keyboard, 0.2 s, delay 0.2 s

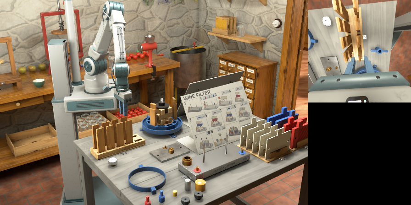R -171 707 1655, 0 100 0, -54 0 84, 26. Base. Camera 882, -1 37 93, 100 2 0

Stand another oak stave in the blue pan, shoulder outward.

> f13
